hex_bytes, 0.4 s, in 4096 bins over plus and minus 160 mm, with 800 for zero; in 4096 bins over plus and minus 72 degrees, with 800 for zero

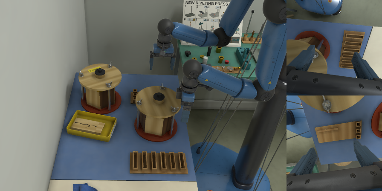R 140 920 1321, 0 100 -1, -100 0 -6, 94. L 225 926 1004, 0 100 0, -8 0 -100, 94. Base. Camera 1149, 3 64 76, 100 -5 0

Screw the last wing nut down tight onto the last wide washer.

7937F97F17FA8017E80118EA9707CF8067F7693000800800800
